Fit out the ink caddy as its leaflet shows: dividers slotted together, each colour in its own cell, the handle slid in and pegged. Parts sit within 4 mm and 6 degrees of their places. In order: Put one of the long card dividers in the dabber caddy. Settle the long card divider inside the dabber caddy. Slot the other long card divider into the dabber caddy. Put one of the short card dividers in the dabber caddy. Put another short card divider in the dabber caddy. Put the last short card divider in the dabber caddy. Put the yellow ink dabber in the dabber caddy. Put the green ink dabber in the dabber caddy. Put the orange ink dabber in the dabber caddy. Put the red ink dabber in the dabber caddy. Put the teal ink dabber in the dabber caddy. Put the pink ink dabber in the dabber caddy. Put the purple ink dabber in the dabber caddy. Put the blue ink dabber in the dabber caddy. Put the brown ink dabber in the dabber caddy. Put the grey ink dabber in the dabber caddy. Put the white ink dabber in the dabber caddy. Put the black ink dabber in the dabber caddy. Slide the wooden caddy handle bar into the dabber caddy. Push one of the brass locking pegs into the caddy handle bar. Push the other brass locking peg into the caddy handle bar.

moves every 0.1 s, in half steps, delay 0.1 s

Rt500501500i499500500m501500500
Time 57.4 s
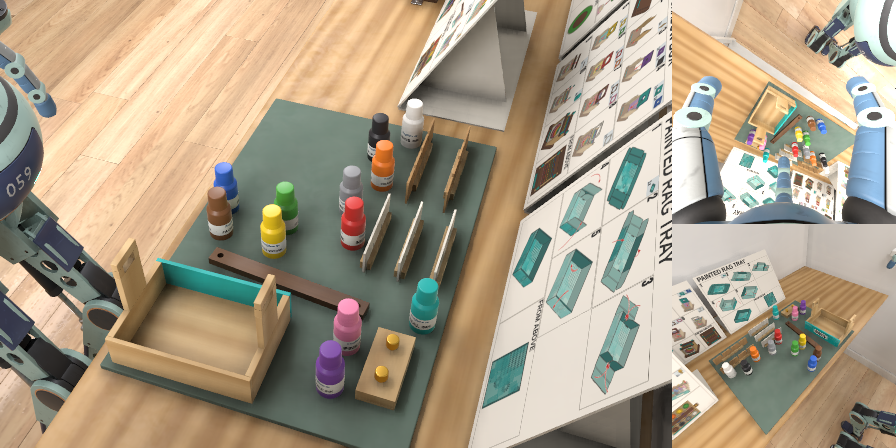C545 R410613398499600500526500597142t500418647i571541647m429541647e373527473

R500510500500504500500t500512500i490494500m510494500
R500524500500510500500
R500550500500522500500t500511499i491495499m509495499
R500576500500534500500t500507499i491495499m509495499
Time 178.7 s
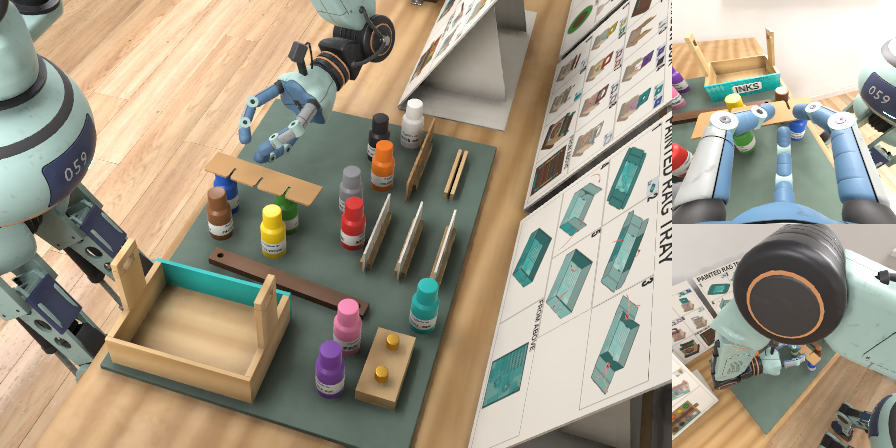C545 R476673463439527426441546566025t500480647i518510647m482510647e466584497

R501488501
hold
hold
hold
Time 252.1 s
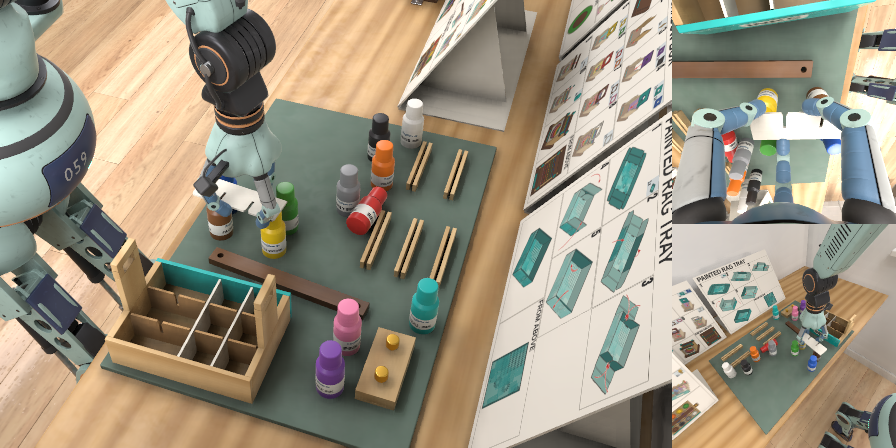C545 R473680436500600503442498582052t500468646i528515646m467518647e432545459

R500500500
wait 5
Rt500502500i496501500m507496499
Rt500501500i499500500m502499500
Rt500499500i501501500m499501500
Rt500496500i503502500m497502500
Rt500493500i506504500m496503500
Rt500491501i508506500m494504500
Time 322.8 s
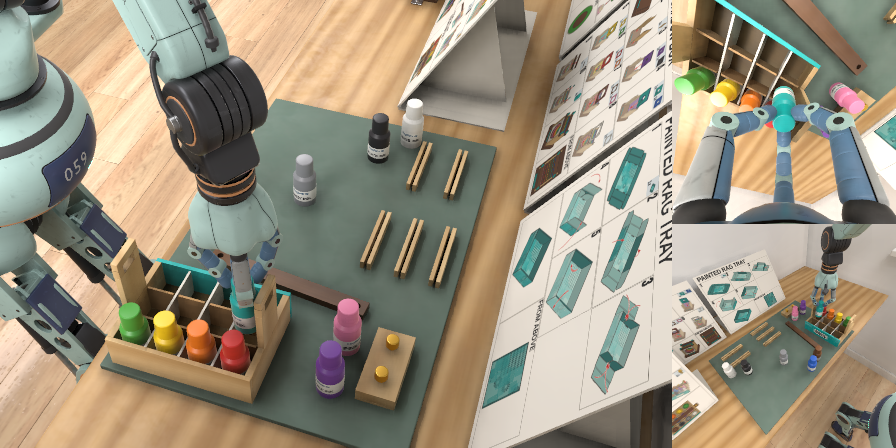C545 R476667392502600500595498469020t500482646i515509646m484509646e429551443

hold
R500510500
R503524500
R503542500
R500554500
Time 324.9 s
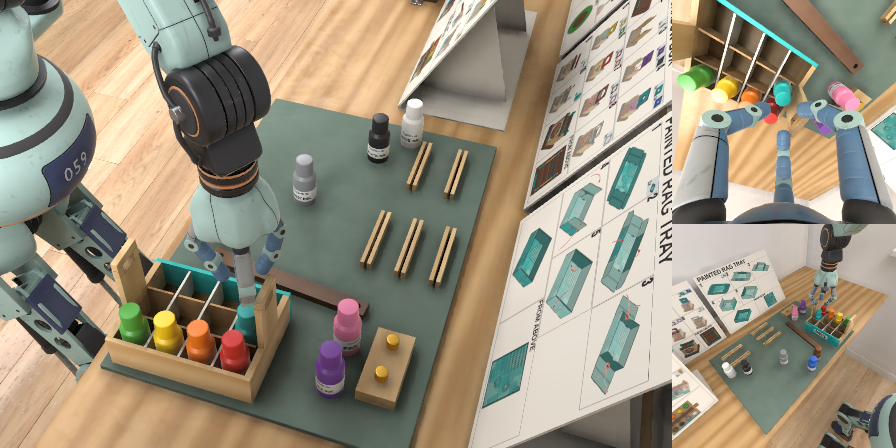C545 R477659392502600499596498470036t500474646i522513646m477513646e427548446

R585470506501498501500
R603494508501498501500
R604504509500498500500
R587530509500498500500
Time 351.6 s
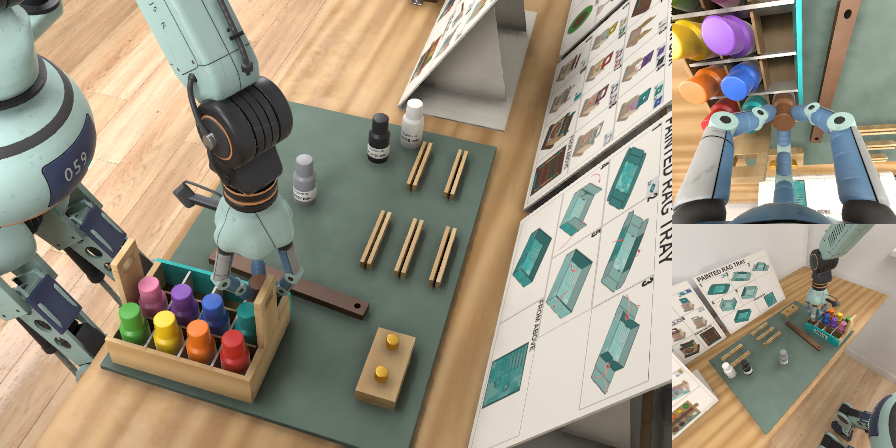C545 R479680402500600500580500560022t500481646i516509646m484509646e435555444

R500500500m498501499
hold
hold
R500482500m499501500
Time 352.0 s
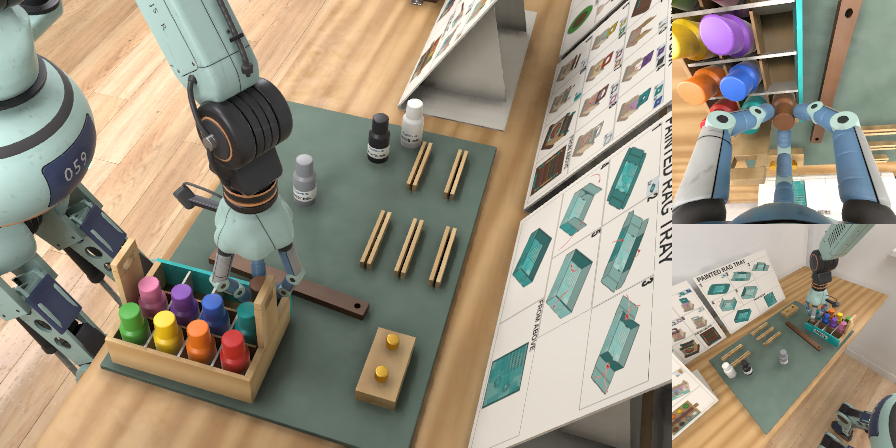C545 R479680402500600500580500560027t500478646i519511646m482511645e435555444

R500464503t500496500i503502500m496502501
R504442519i504502501m495502501
R509434541t500496501m496502501
R515454571
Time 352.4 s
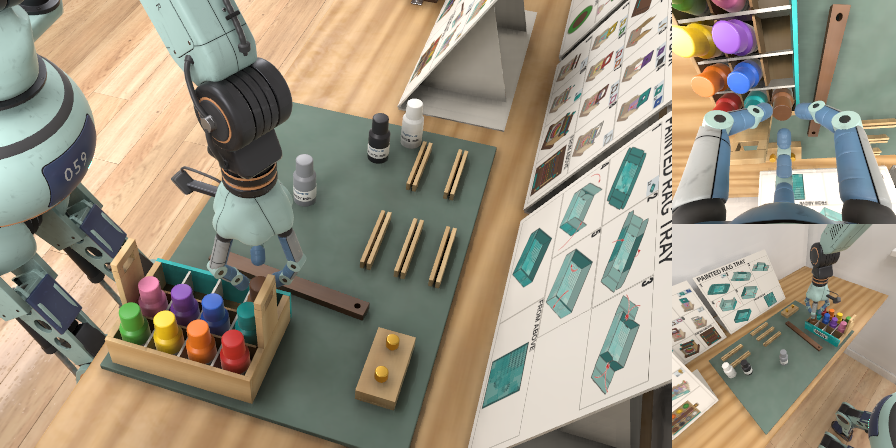C545 R480671405500600500580500560034t500475646i521512646m479512646e431549449

R518482595t500499500i501501500
R521498604
R522500605503498500500
R522500605
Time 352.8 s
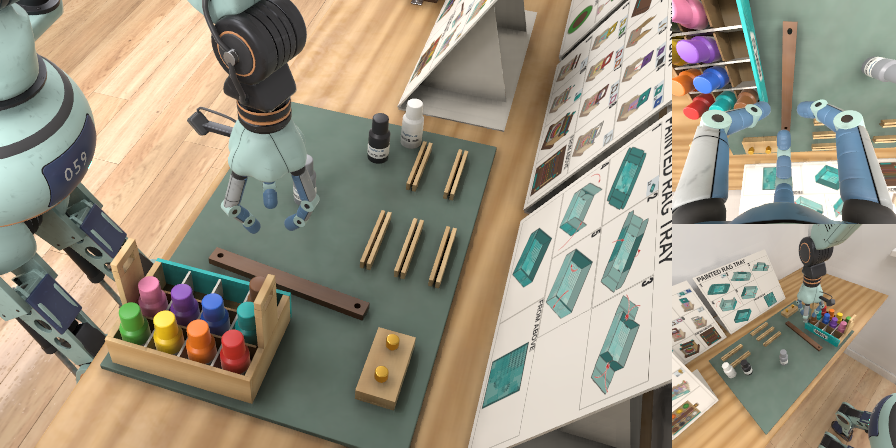C545 R484667425500600499580500560037t500474646i523513646m477513646e430544460

R521500604
R519500605
R521504604
R519518597
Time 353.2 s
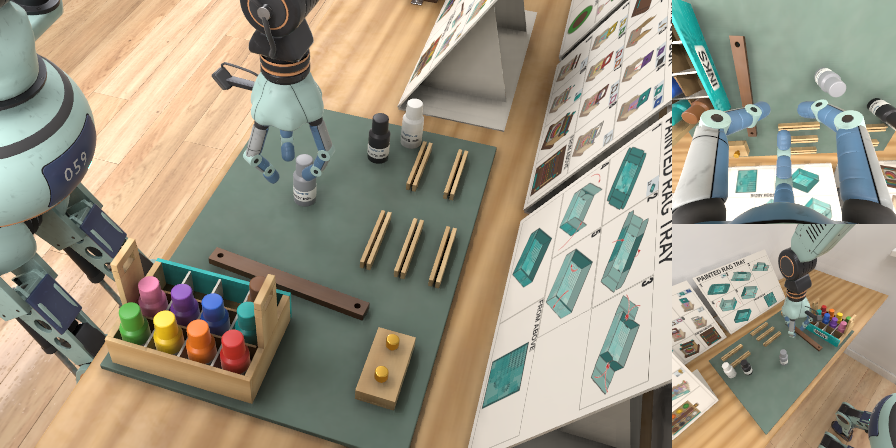C545 R488667448500600499579500561037t500473646i523513646m477513646e431542469

R516534581
R510540548
R505536517
R501522501
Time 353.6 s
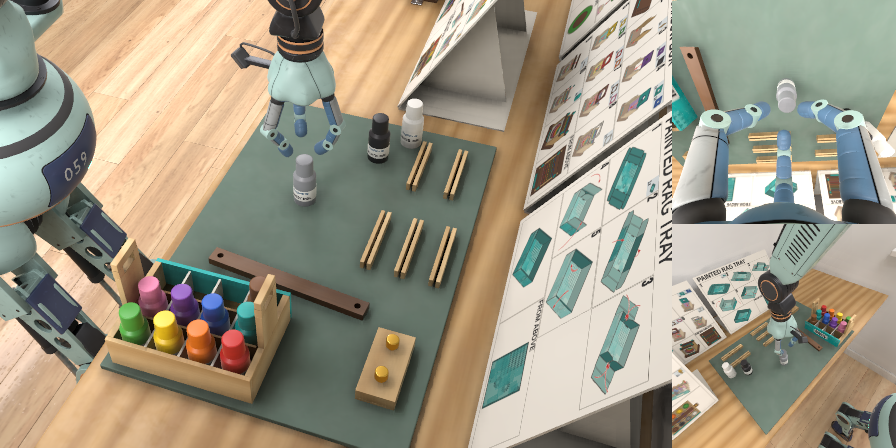C545 R491674462500600500579500561037t500473646i523513646m477513646e436546472

hold
hold
hold
R500500500
hold
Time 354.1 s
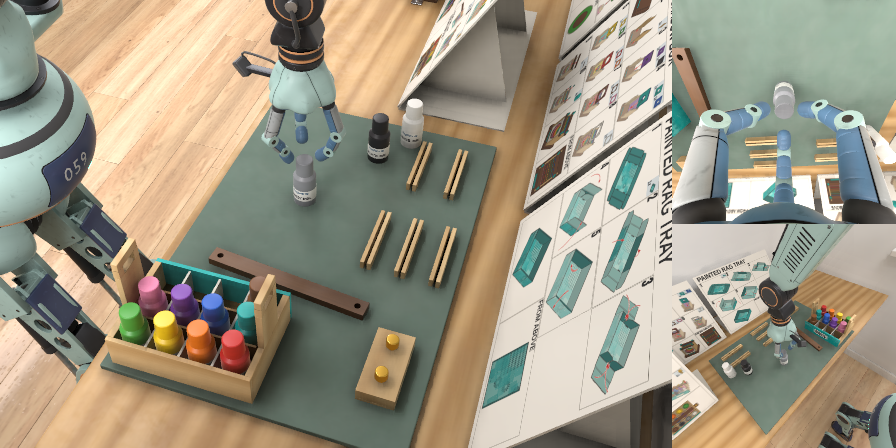C545 R491676462500600500579500561037t500473646i523513646m477513646e437546472

hold
R500514500
R500526500t500503500i497498500m502499500
R500528500t500503499i496497498m505497498
R500522500t500504500i497498500m504498500
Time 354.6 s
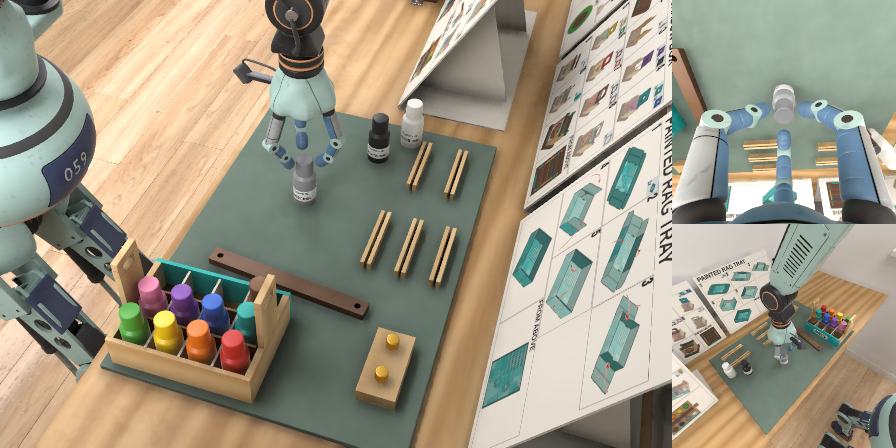C545 R491680462500600500579500561033t500475646i521512646m479512646e439548472

R500514500t500504500i497498500m504498500
R499508501t500503501i498499501
Rt500504501i497498501m503498501
R500500500t500501499i498499499m502499499
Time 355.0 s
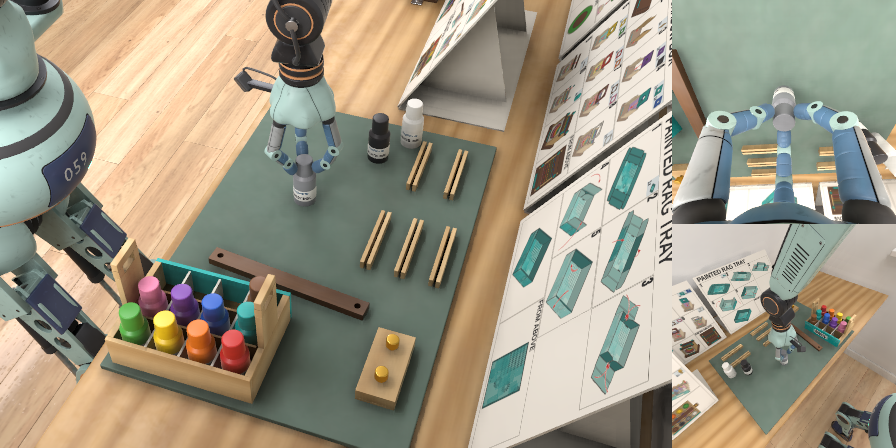C545 R491682463500600500579500561025t500479647i518510646m482510647e441549471

Rt500506497i492495496m509495496
Rt500509496i489494494m512493494
R500498500
R500484500
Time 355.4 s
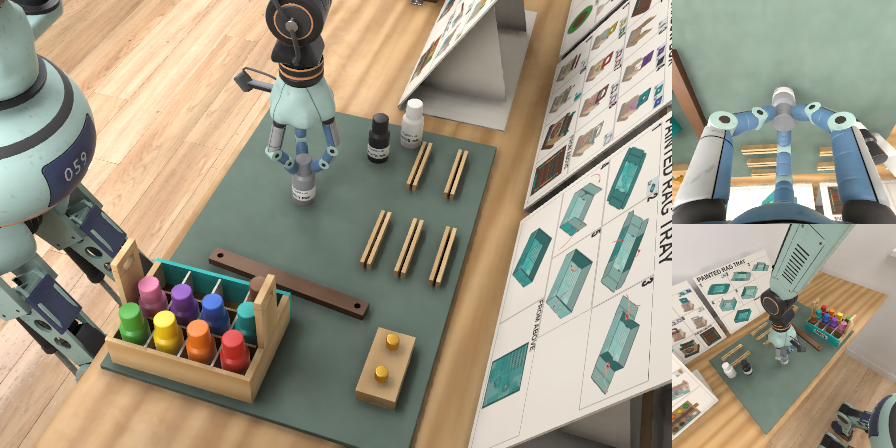C545 R491682463500600500579500561021t500481646i516509645m485509646e441549471

R497468497
R489448483i489494495
R479436462t500509496m511493494
R464446441
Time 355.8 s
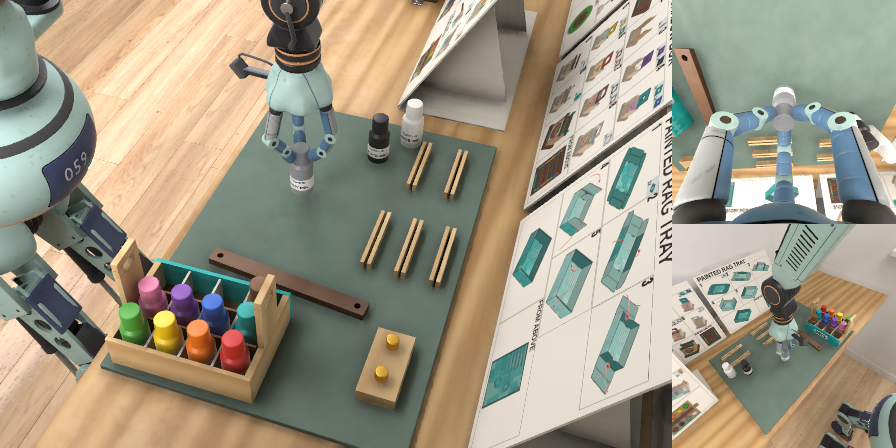C545 R489671458500600500579500561021t500481646i516509645m484509646e433543471

R454466425t500510495i488493494m513492493
R450484418t500511495i486492493m514491492
R448494415
R448498412
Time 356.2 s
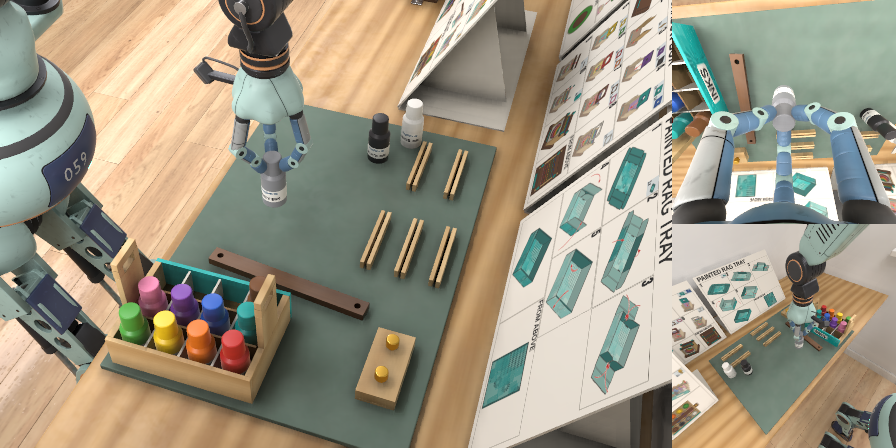C545 R478667441501600501579499561020t500482646i516509645m485509646e425540466

R448500412
R446500413
R446500413
R449500416
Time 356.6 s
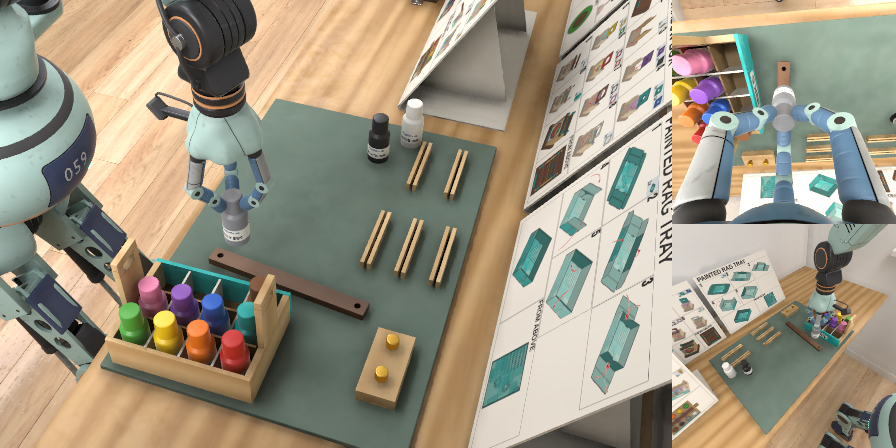C545 R467667422501600501579499561020t500482646i516509645m484509646e421540459

R455500422
R465502442
R477500461
R489500483
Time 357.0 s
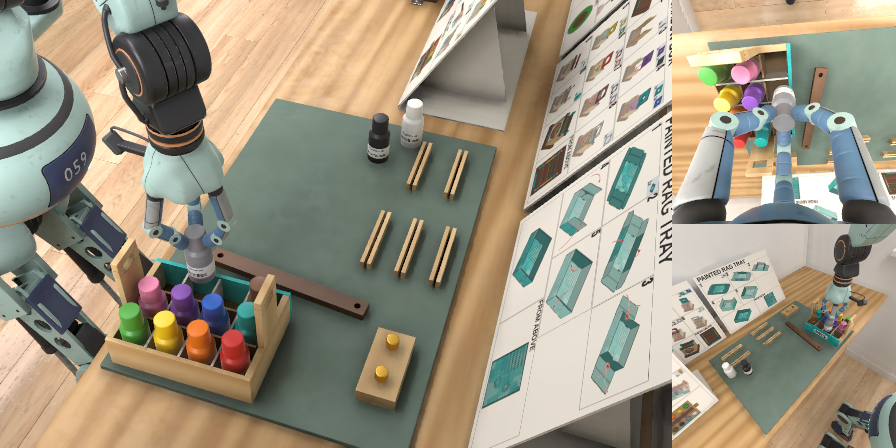C545 R459667409501600501579499561020t500482646i516509645m484509646e420540453

hold
R500500500
R500498500497500500500
hold
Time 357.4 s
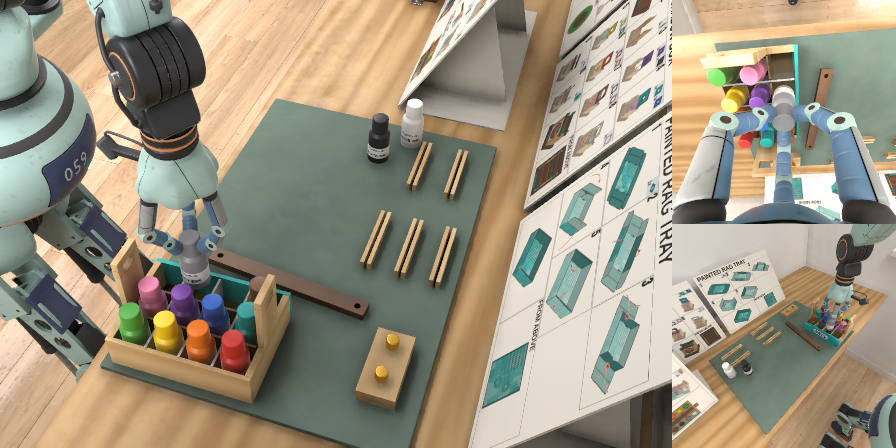C545 R458667409500600500579500561020t500482646i516509645m484509646e419540453

R500500500
hold
Ri487491493
R500502500
R501510501
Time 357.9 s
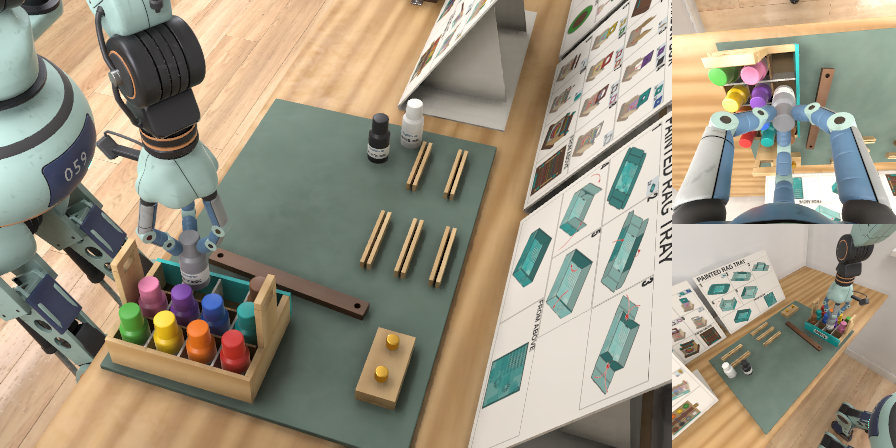C545 R458667409500600500579500561020t500482646i516509645m485509646e420540453

R503522503501500501500
R504542502
R503554500
R500550500
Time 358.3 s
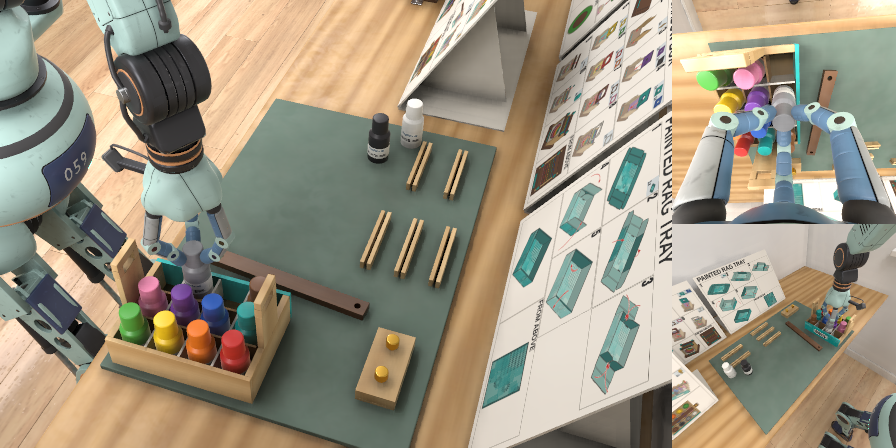C545 R459675409500600500579500561020t500482646i516509645m485509646e424544449

R499536501t500509496i490493495m511493494
R500520500t500503499i497498499m504498499
R500508500t500499500i501501500m499501500
Rt500497500i503502500m497502500
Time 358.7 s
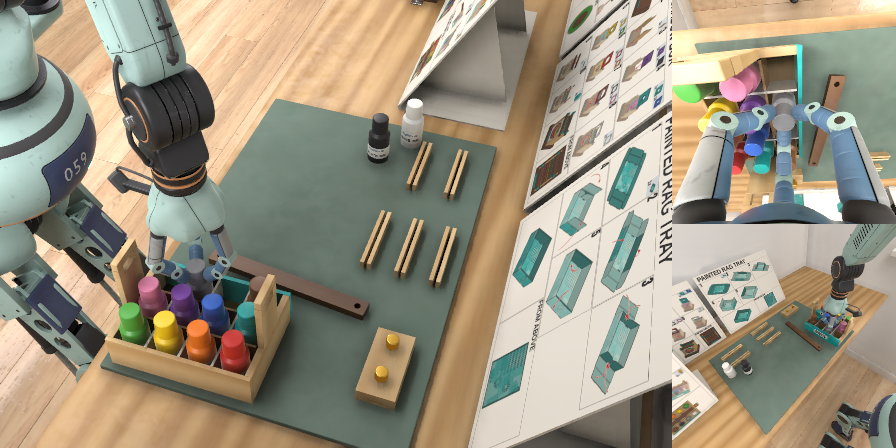C545 R459680409500600500579500561022t500481646i517509646m484510646e426547447

Rt500497500
hold
Rm498501500
R500498500t500499500i501501500
R500484500t500498501i502501501m498501501
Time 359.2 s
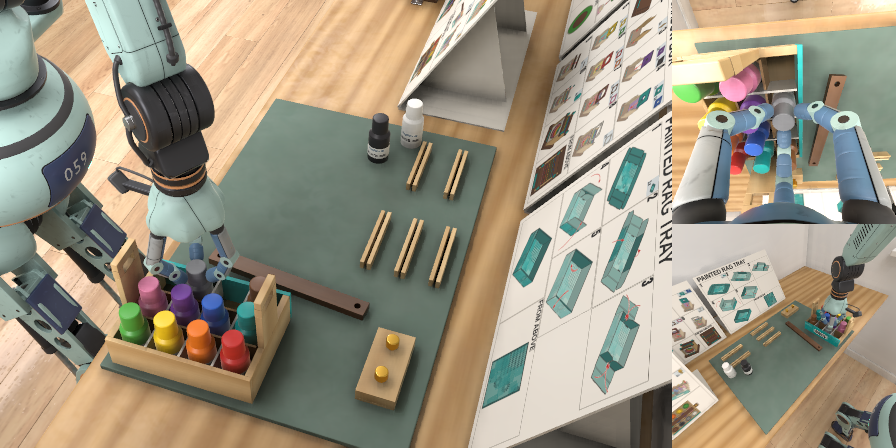C545 R459680409500600500579500561028t500478646i519511646m481511646e426547447

R501466501t500496501i504502501m496502501
R509444513500502500500
R523432528t500497500
R544452550500504500500i501501500
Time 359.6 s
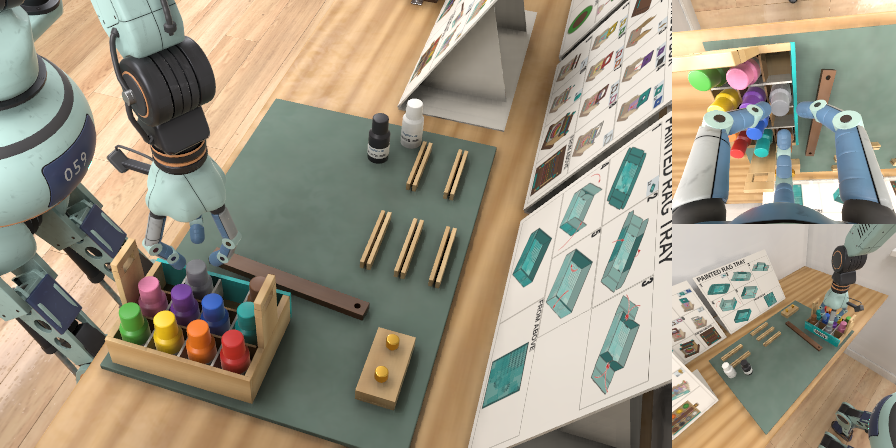C545 R461669412500600500580500560036t500474647i523513647m478513647e422541454

R561480571
R569496580
R571500582501502499500
R569500580501504499500
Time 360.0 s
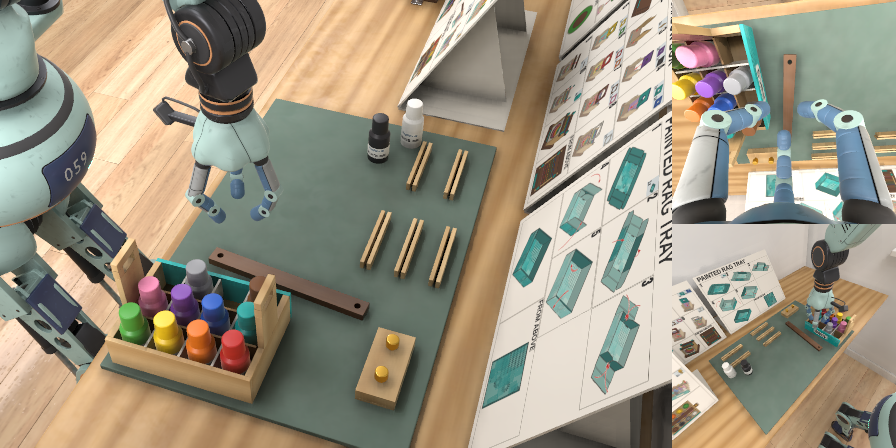C545 R473667426500600499581501559037t500473647i523513647m477513647e424541459

R568500579501504499500
R569502580
R569502580503502500500
R571500582501504499500
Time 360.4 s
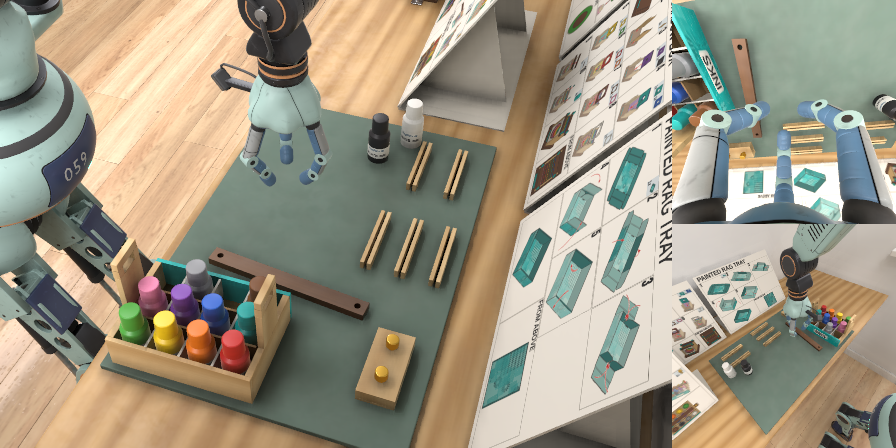C545 R490667445499600499582501557037t500473647i523513647m477513647e432544467

R569500580501504499500
R569500580
R568500579501502499500
R568500582501504499500
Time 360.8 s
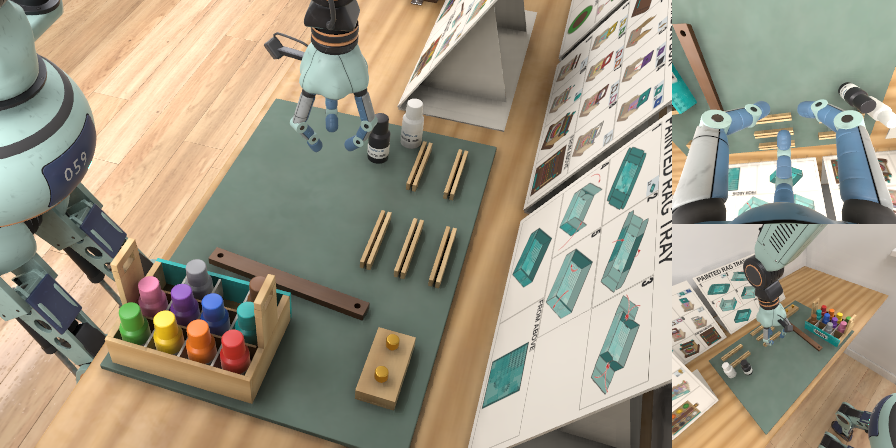C545 R506667463500600499584501554037t500473647i523513647m477513647e440548473

R567500580
R568500579501502499500
R568500579501502499500
R569502580501502499500
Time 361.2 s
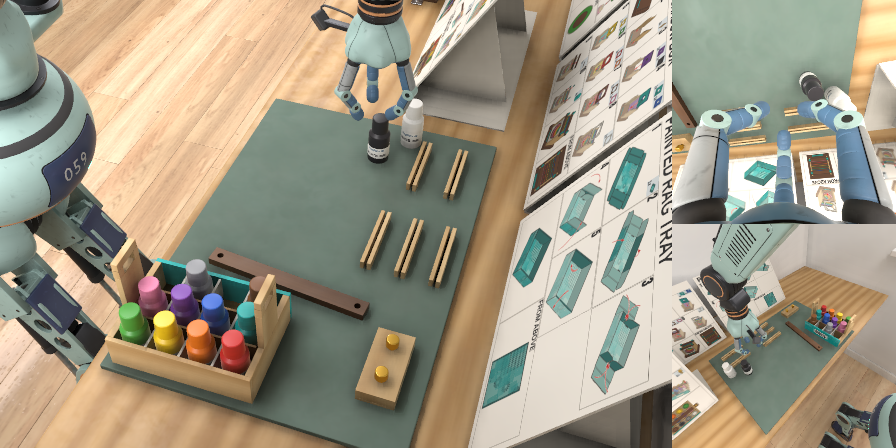C545 R521667480500600499585501553037t500473647i523513647m477513647e449556480

R567504577501502499500
R561518571501504499500
R550534560
R530540535501502499500
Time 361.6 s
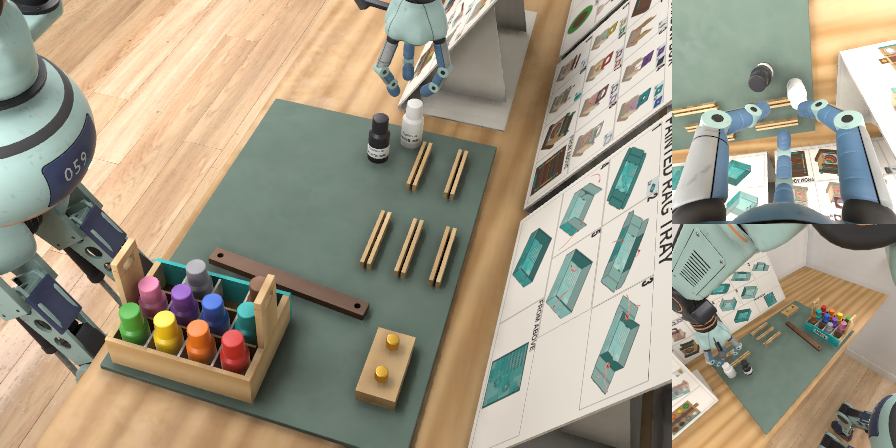C545 R534670496500600500586501551037t500473647i523513647m477513647e458567488

R511536512
R503522500
hold
hold
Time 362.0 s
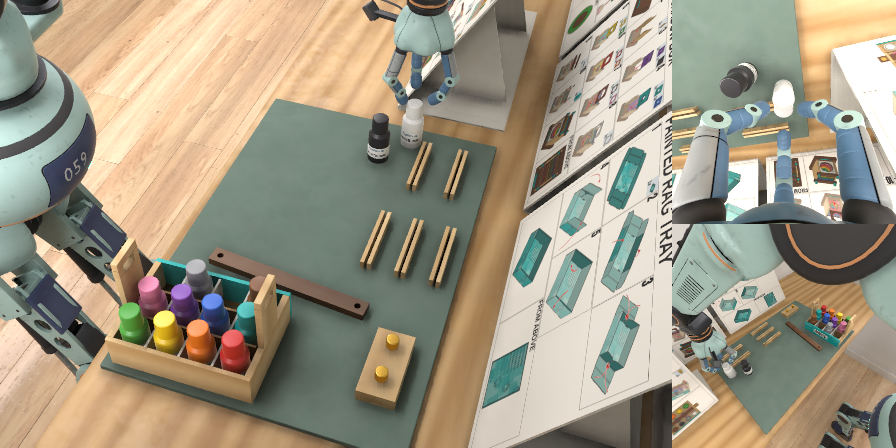C545 R536676497500600500586500550037t500473647i523513647m477513647e460571488

hold
hold
R497514500
R496528501t500501500m501499500
R496530501t500505498i495497498m506497498
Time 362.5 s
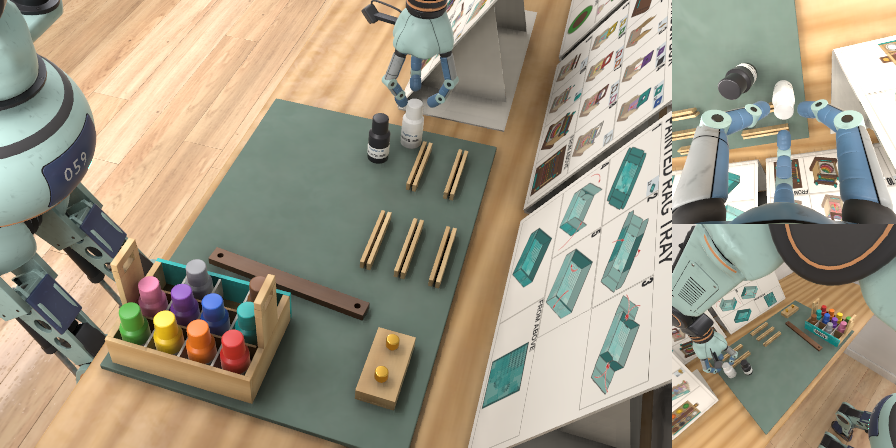C545 R535679497500600500586500550037t500473647i523513647m477513647e461572489

R499522501t500505500i496498500m504497500
R500514500t500505500i496498500m504498500
Rt500503501i497499501m503498501
Rt500504500i496498500m503498500
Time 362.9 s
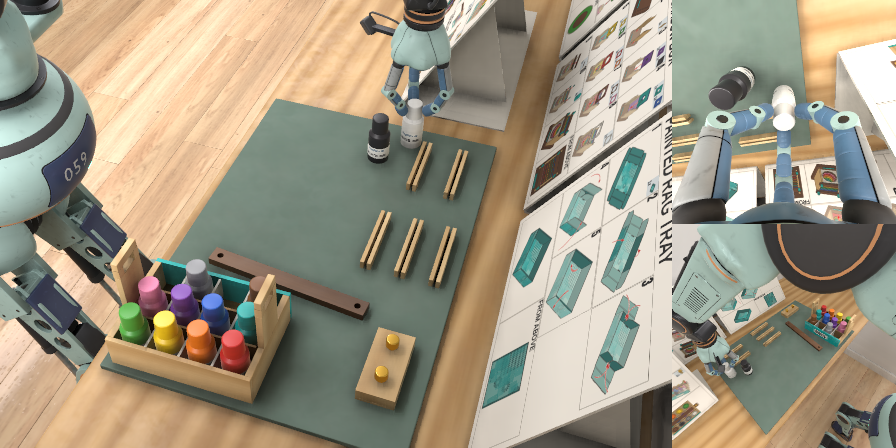C545 R535682497500600500586500550028t500478647i519511646m481511647e462573489

Rt500504499i495497498m505497498
Rt500509496i490494495m511494494
Rt500511495i487492493m514492492
R500498500
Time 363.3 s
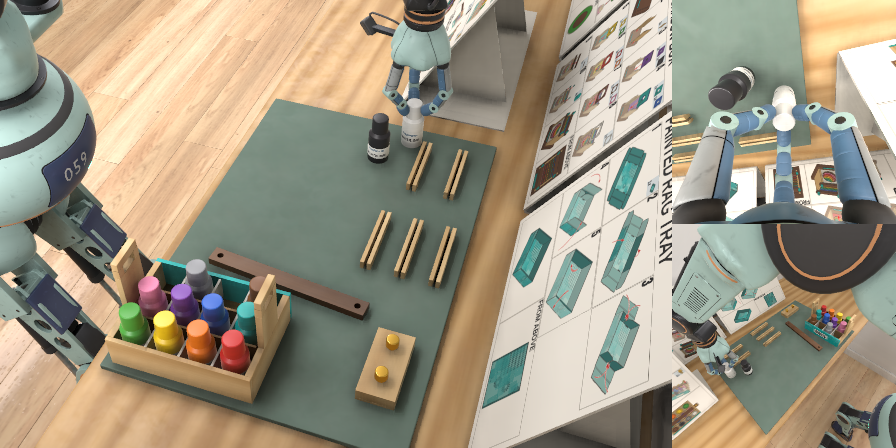C545 R535682497500600500586500550021t500482646i516509646m484509646e462573489

R500484500i487492493m513492493
R499464499500502500500t500511495m514492493
R496436496500508500500i486492493
R490412490500514500500
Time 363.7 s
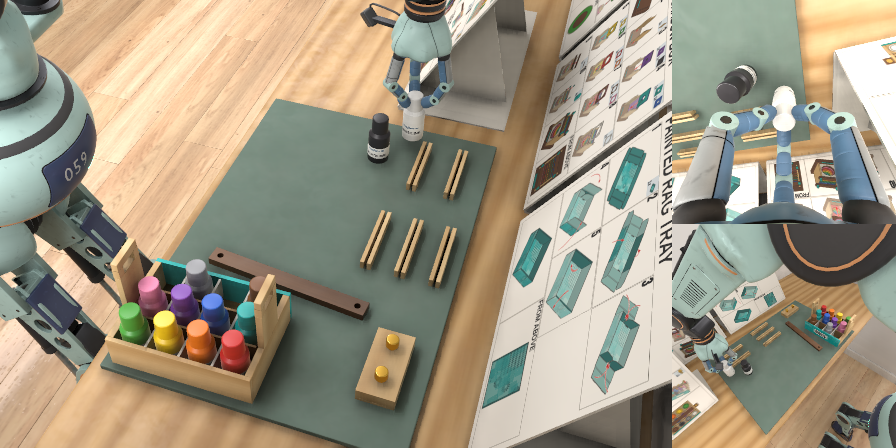C545 R535674497501600500588499548020t500482646i516509646m485509646e459569488

R474406475499518501500
R459416459500518503500m515491492
R442440444501518501500
R433462434500518500500
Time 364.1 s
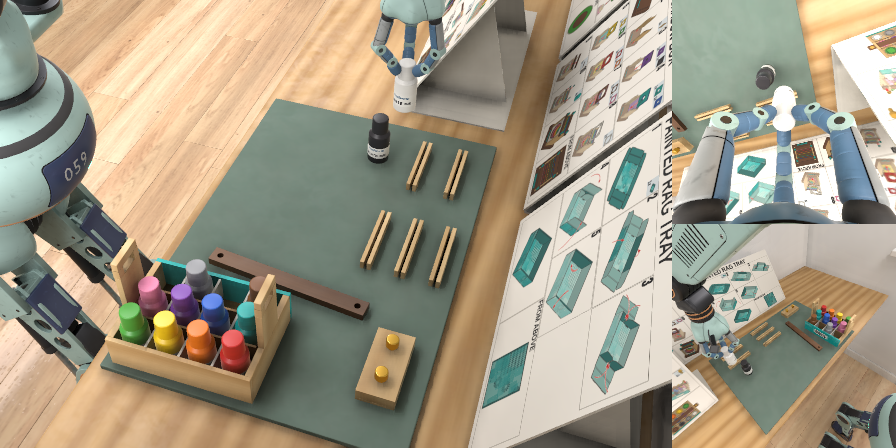C545 R526657489500600500593500536020t500482646i516509646m485509646e449556484

R426480427499518501500
R425494425500516503500
R426500427500514503500
R426500427499514501500
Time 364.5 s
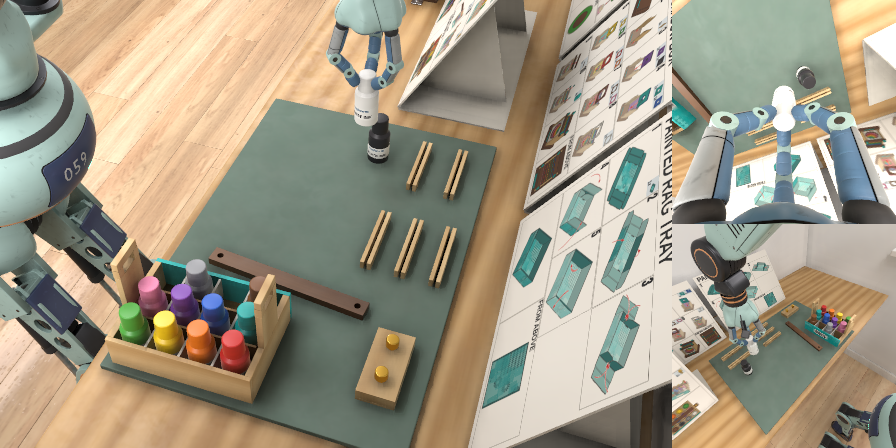C545 R510654473500600500597500524020t500482646i516509646m485509646e437545477

R425500425499514501500
R425498425499514501500
R425498425499514501500
R425500425500514500500
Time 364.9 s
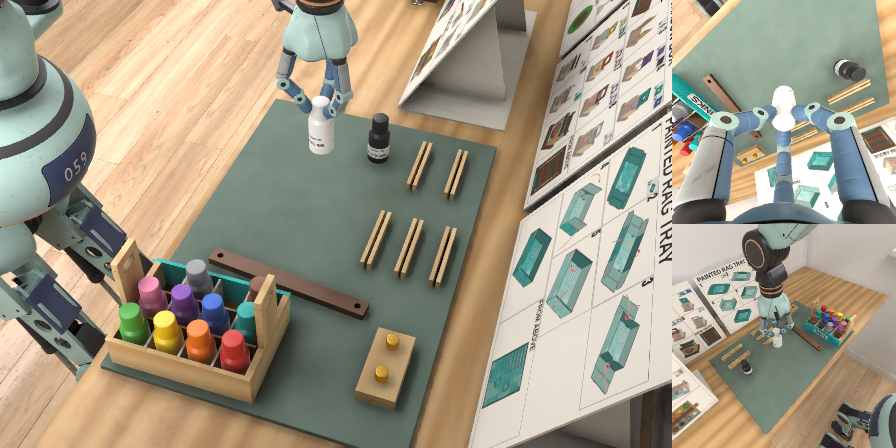C545 R493654457500600500599500514020t500482646i516509646m485509646e426539473

R423500424500514500500
R425500425499514501500
R425500425499516501500
R425500425499516501500
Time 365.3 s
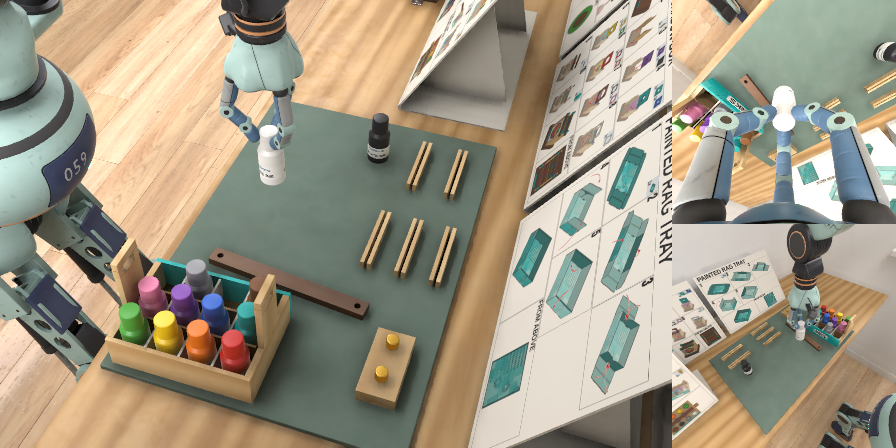C545 R477654440501600501600499502020t500482646i516509646m485509646e417535469

R425498425499514501500
R423500424499514501500
R425506422497514503500
R428516425498516504500
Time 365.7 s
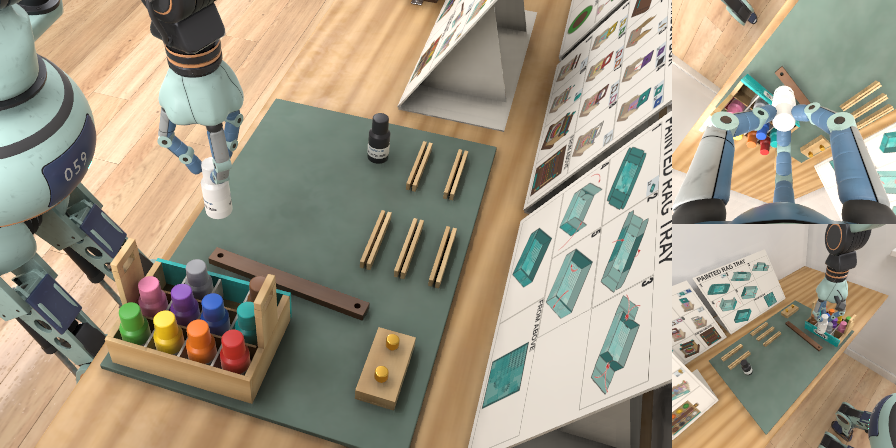C545 R460655424501600500600499491020t500482646i516509646m485509646e411533466

R434536436500518503500t500512494i485493492m514491492
R445550444499518501500
R467550465499512501500
R486540485499508501500
